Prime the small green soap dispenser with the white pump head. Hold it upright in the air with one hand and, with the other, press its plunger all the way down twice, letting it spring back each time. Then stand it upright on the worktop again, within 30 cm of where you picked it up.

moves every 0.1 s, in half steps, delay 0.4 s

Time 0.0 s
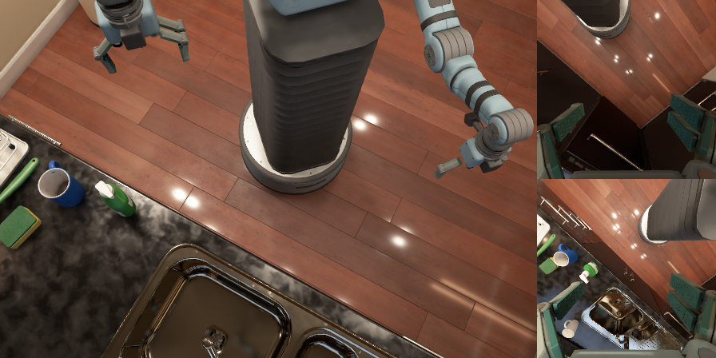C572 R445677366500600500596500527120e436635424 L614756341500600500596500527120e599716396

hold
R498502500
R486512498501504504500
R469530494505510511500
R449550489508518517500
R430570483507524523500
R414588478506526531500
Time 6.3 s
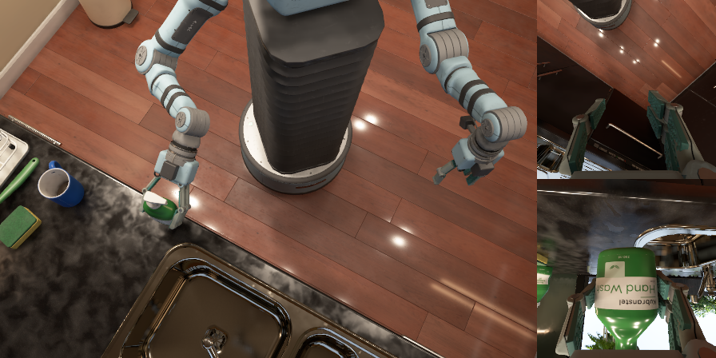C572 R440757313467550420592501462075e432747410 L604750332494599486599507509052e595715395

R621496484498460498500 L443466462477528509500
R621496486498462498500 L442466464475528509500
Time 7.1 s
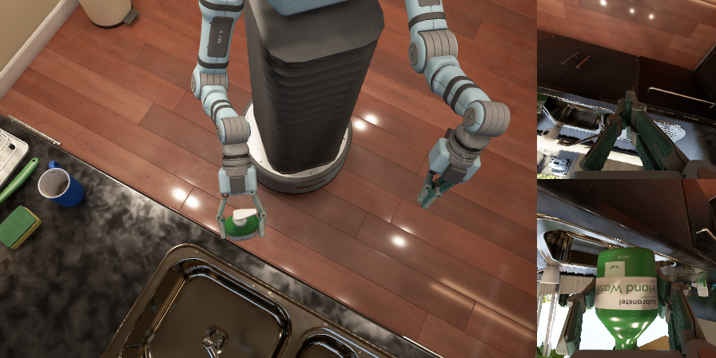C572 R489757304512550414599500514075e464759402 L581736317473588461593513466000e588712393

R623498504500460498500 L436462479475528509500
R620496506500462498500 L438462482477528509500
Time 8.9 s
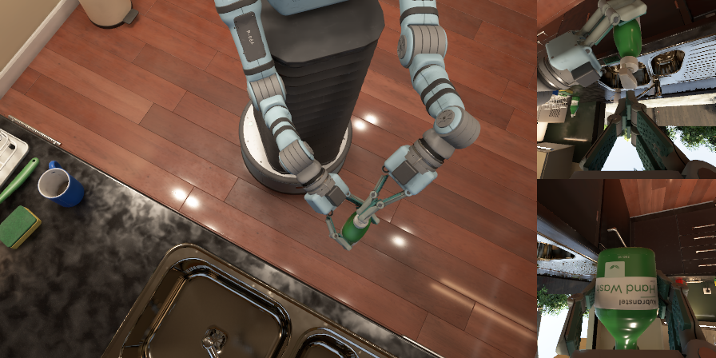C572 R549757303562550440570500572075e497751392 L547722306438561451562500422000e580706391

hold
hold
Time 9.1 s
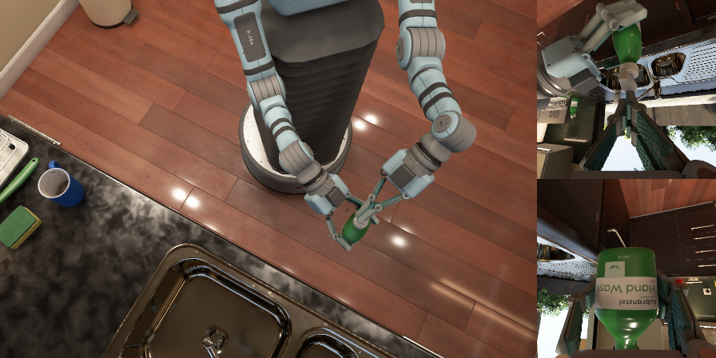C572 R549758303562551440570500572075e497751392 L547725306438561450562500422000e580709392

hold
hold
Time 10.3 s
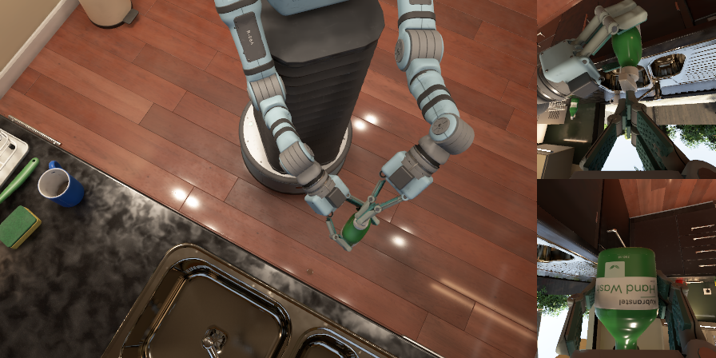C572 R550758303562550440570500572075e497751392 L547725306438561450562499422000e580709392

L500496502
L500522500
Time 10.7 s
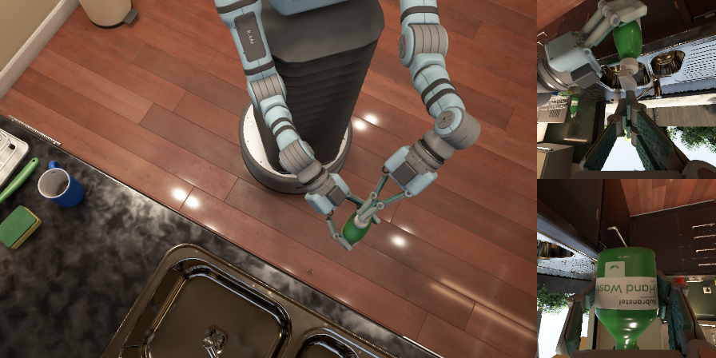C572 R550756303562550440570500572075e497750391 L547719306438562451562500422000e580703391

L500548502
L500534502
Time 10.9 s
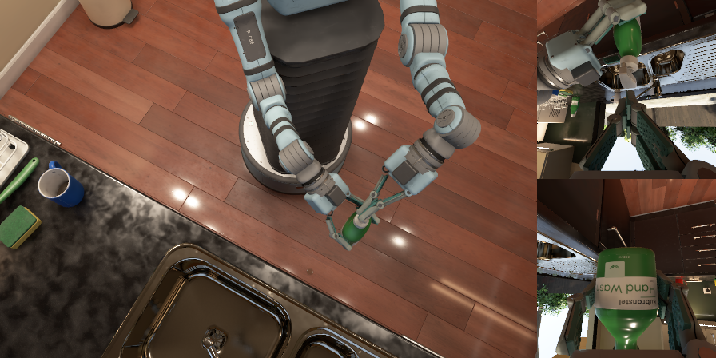C572 R550757303562550440570500572075e497751392 L547720306438562451562500422000e580705391

L499524504
L499520504
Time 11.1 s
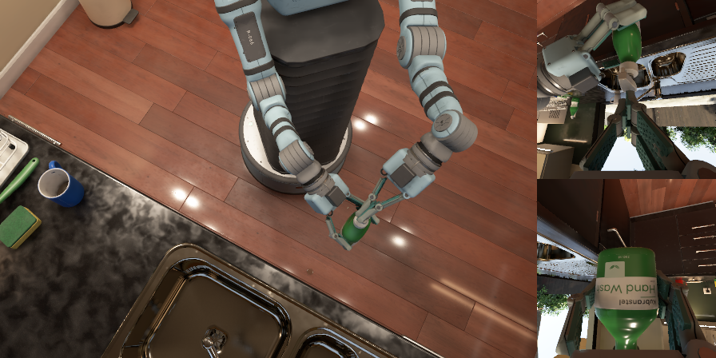C572 R550758303562550440570500572075e497751392 L547725306438561451562500422000e580708391

hold
hold
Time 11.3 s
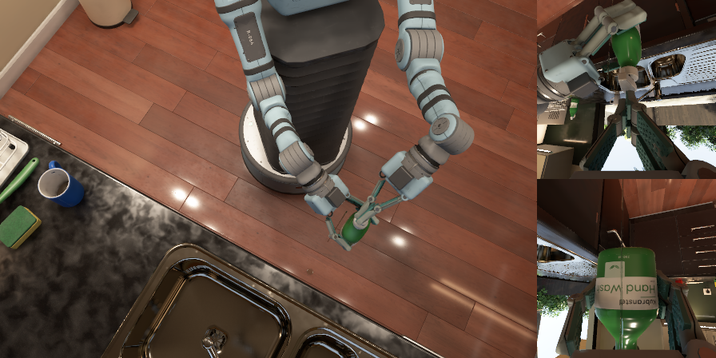C572 R550759303562551440570499572075e497751392 L547727305438560450562499422000e580710392

hold
hold
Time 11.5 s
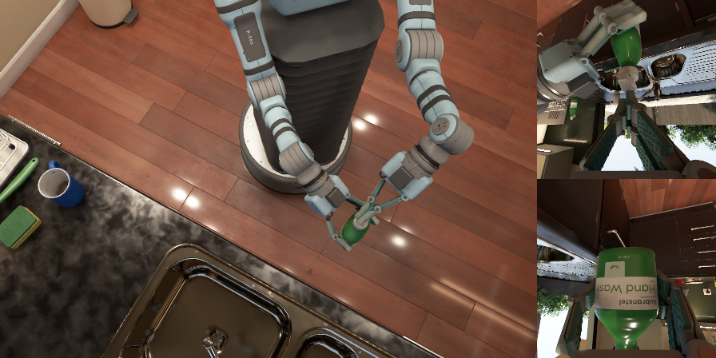C572 R550759303562551440570500572075e497751392 L547727306438560450562499422000e580710392

hold
hold
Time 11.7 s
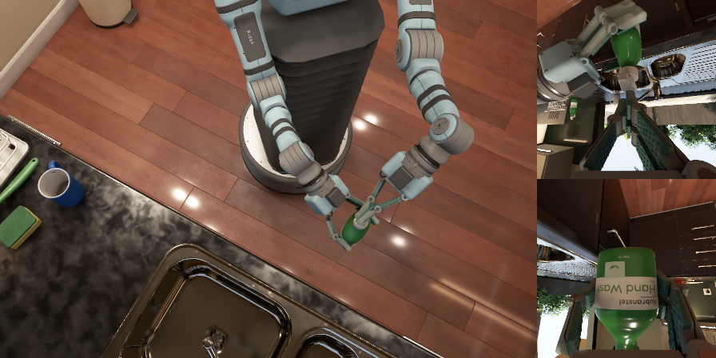C572 R550759303562550440570500572075e497751392 L547726306438560450562499422000e580710392

hold
L497486504
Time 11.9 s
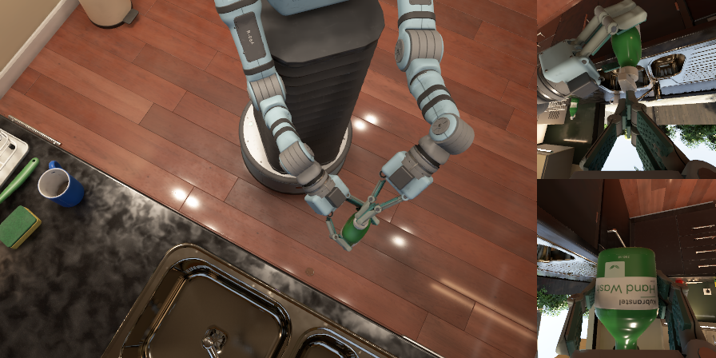C572 R550759303562550440570500572075e497751392 L547726305438560450562499422000e580710392

R492486503500502500500 L497452508
R465494503502510500500 L506430513
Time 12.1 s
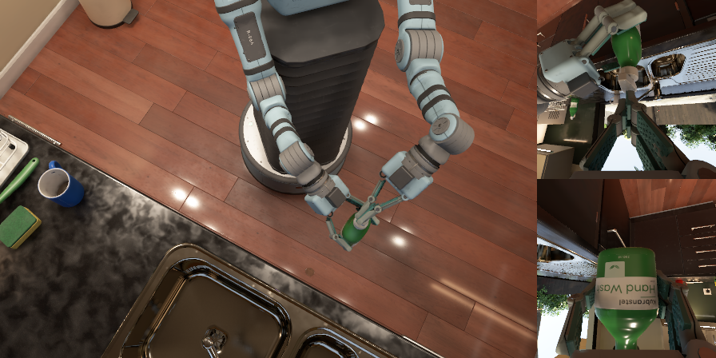C572 R550759303562550440570500572075e497751392 L547726305438560450562499422000e580710392

R435504501502518500500 L521428523
R407508500502528500500 L543440540
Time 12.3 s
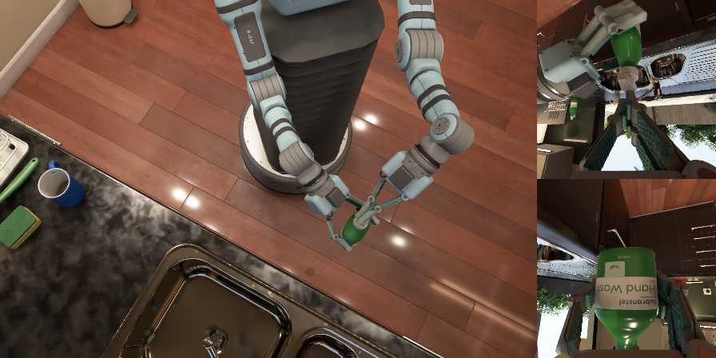C572 R550758303562549439570500572075e497751392 L547725306438561450562499422000e580709392

R391508500502534502500 L561460555500500500540
R383508499502536502500 L573474560500500500540
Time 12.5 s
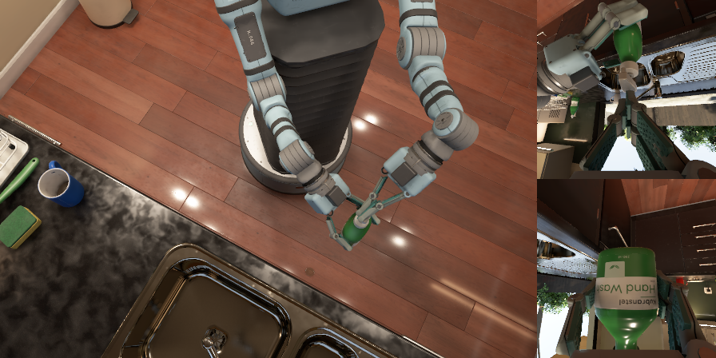C572 R547756303561549438572500570075e497751392 L548718307438561451562500422000e581705391

R383508499502538502500 L565480555502502500540
R383508501502538502500 L540488536502502500540
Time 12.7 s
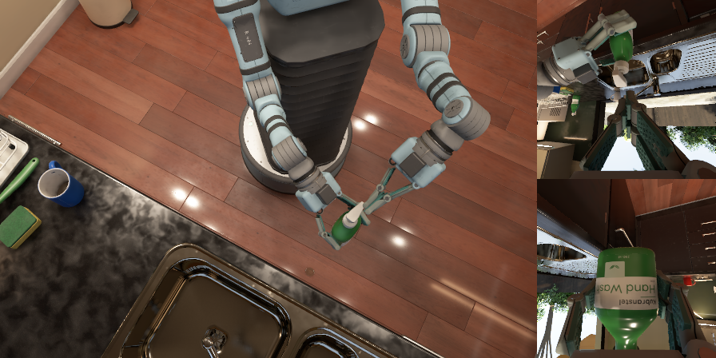C572 R539756303555549433577500563075e492754394 L552711310439562450563500422000e583705391

R379508502502538502500 L516494514502502500540
R377508502502538502500 L499498504502502500540
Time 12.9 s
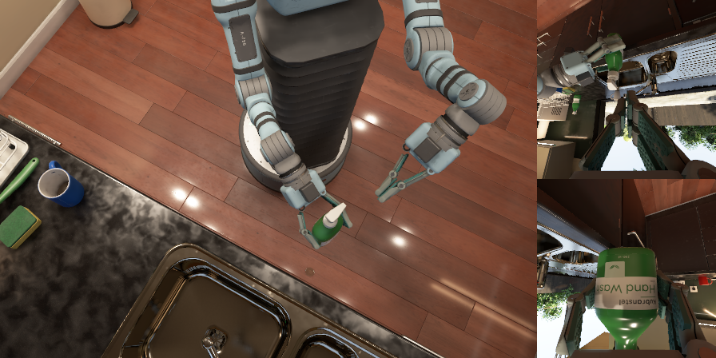C572 R527756303547549426585499553075e486757396 L559709316439561450563499423015e587710392

R379508502502538502500 L496498501500502500540
R378508506504538503500 L498500502500500500532
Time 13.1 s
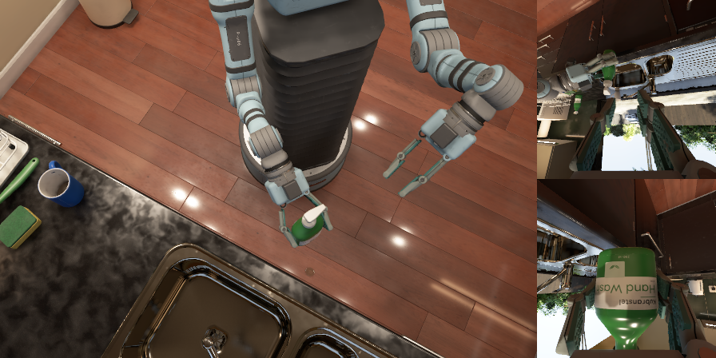C572 R516756303537549421591499542075e479758398 L564707320439561450563500422055e591712393

R380506510504540503500 L502500502500500500500
R381506512501540504500
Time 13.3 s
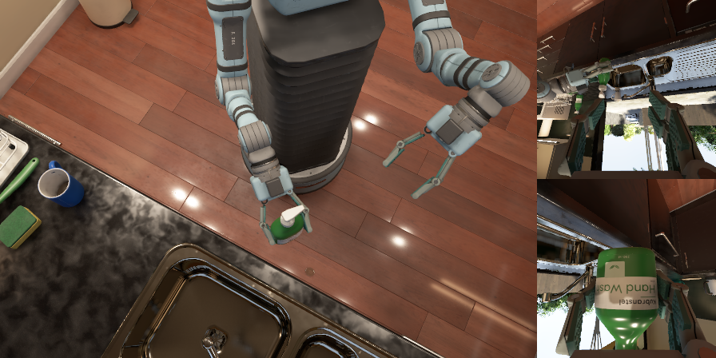C572 R504756303527549417595499530075e472759400 L565707320438561451563500422088e591711393

R379506514501540504500
R381506518502538502500 L500498500
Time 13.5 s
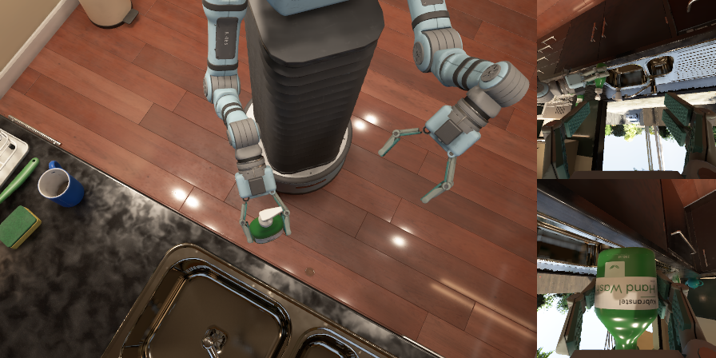C572 R491756304516549414598499518075e464759402 L564707320438561451562500422120e591711393

R378506520502538502500
R380504522502538502500
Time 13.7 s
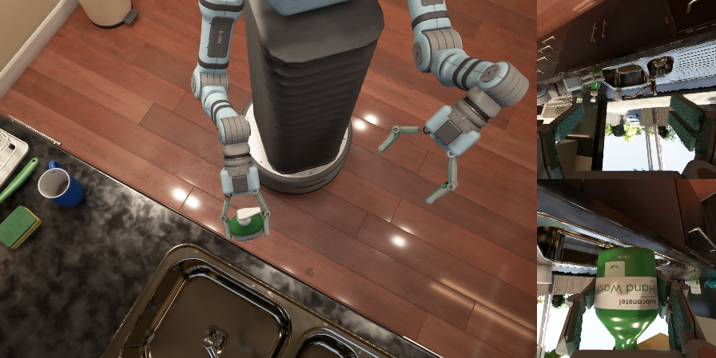C572 R480756305505549413600499505075e457758403 L564707320438561451562500422120e591711393

R381504527504540503500
R381504533504542503500
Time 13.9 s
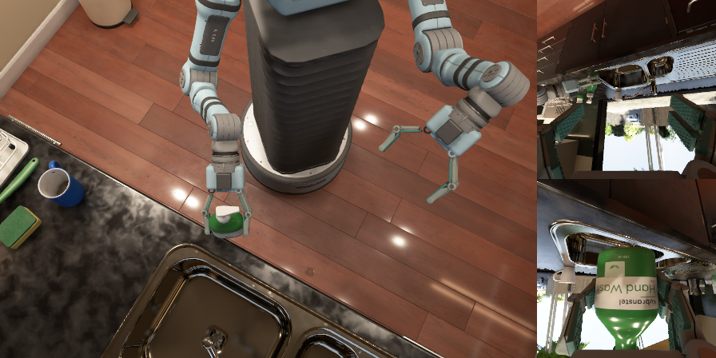C572 R468756307494549413600499492075e449755405 L564707320438561451562500422120e591711393

R382504535502540502500
R382502537502538502500
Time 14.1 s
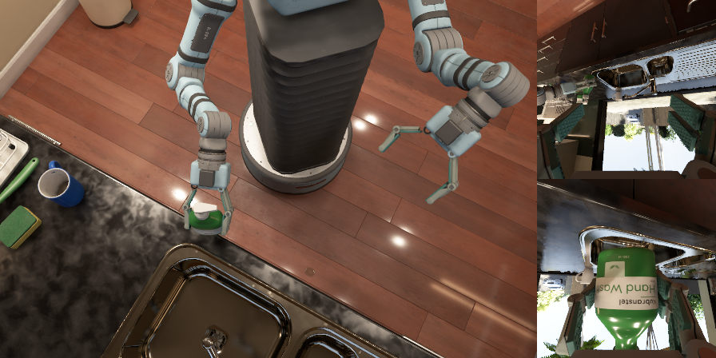C572 R456756309484549415598499480075e441752407 L564707320438561451562500422120e591711393

R380502538504540503500
R382502541503540504500
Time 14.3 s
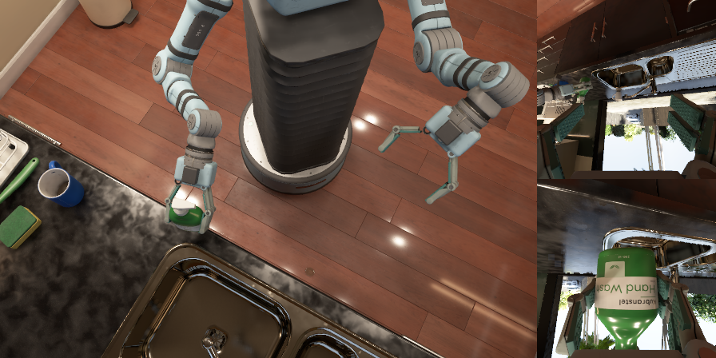C572 R445756312472550418594498467075e434748409 L564707320438561451562500422120e591711393

R384504541501540504500
R388516540502540502500
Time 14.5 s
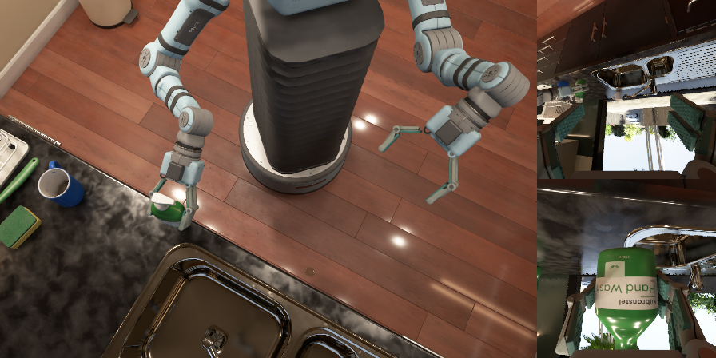C572 R434756315462550422590498456075e427742411 L564707320438561451562500422120e591711393

R398534539502538502500
R423560530502530502500
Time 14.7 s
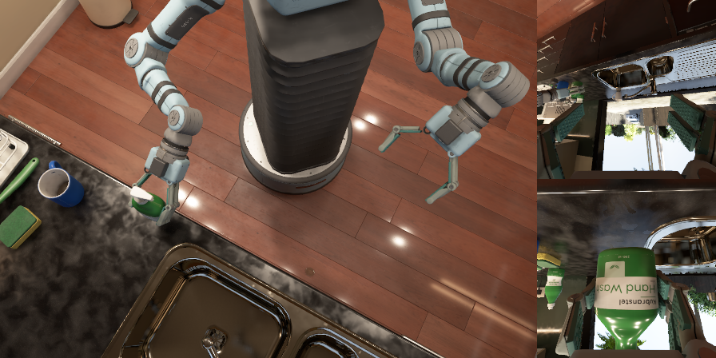C572 R422756319452550428583499444075e421735413 L564707320438561451562500422120e591711393

R451578522502520502500
R476576515
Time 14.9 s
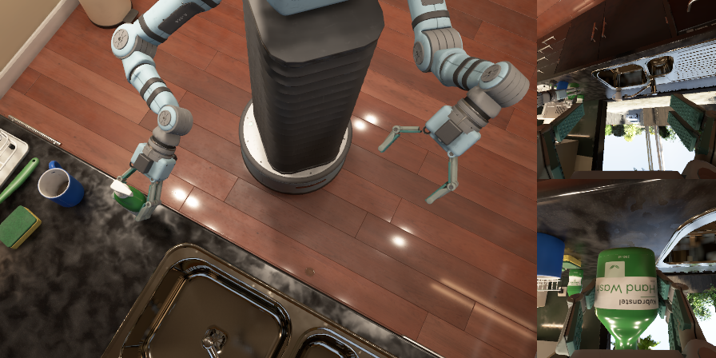C572 R411758323443550434575498434075e416729414 L564707320438561451562500422120e591711393

R490558511502504502500
R497532508
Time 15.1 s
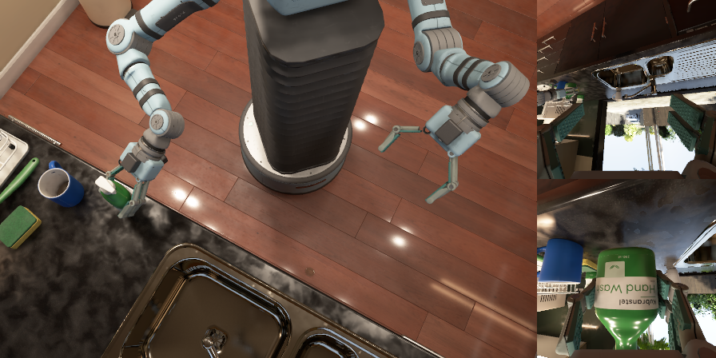C572 R403763326437550441568498427075e417731415 L564707320438561451562500422120e591711393

hold
R497502506502502500500
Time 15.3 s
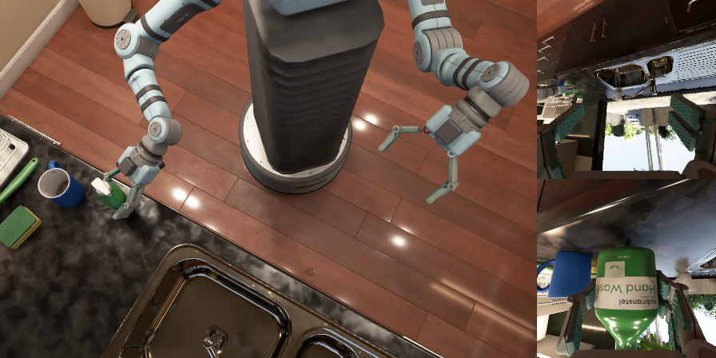C572 R401771327435550443565499424075e420737417 L564707320438562451562500422120e591711393

hold
hold
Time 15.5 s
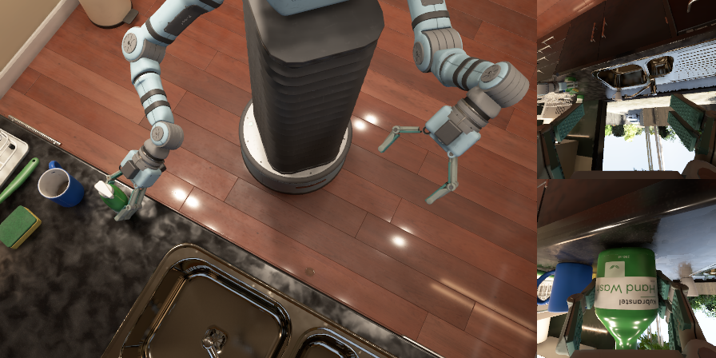C572 R401775327434550443565499424075e423740417 L564707320438562451562500422120e591711393

R498502502502500500531
hold
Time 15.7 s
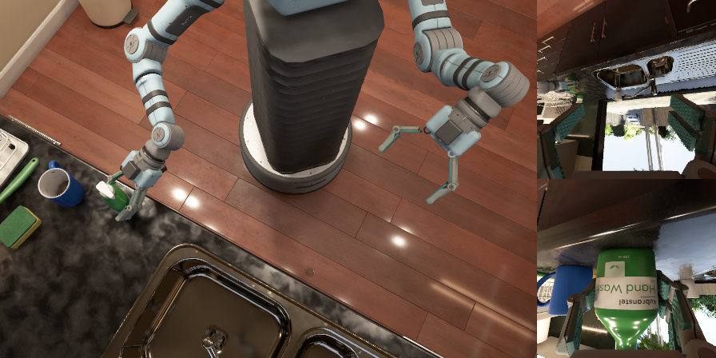C572 R400775327434550444564499424075e423740417 L564707320438561451562500422120e591711393

R498500502
hold
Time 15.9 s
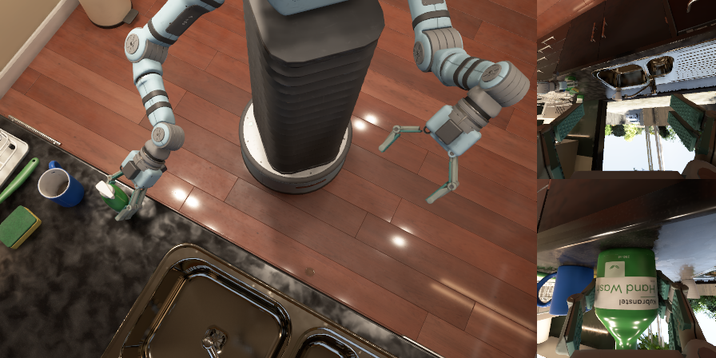C572 R400775327434550444564500423075e423740417 L564707320438561451562500422120e591711393

hold
hold
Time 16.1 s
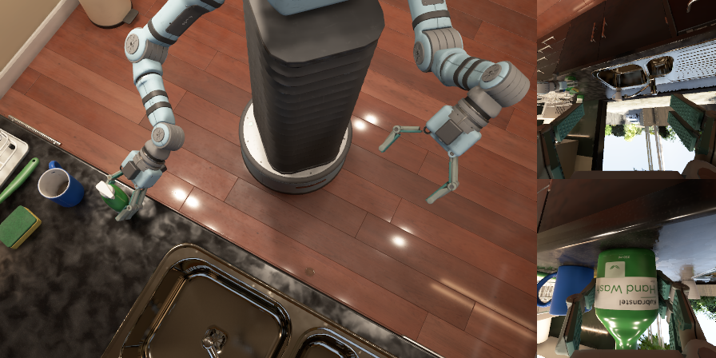C572 R400775327434550445564500423089e423740417 L564707320438561451562500422120e591711393

R503498504500500500514
R523488521
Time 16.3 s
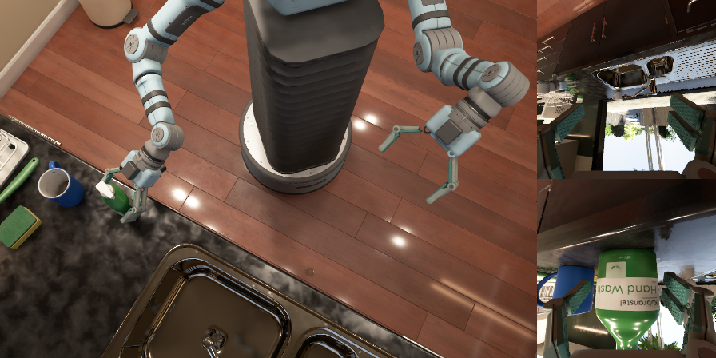C572 R400775327434550445564500423107e422740417 L564707320438562451562500422120e591711393

R545476540
R561466555
